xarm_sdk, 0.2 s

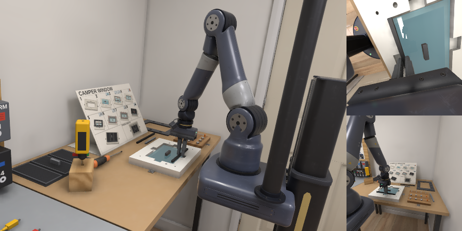R 322 -89 44, 0 4 -100, 100 2 0, 8. Base. Camera -28 899 481, 37 -90 -25, -91 -40 11
arm.set_servo_cartesian([321.6, -88.9, 44.0, 179.8, -2.3, 91.1])
arm.set_gripper_position(63)
base.move(0.0, 0.0, 0.0)

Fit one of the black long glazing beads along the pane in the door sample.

arm.set_servo_cartesian([321.0, -88.5, 39.7, 179.9, -1.7, 91.1])
arm.set_gripper_position(1)
base.move(0.1, 0.0, 0.0)
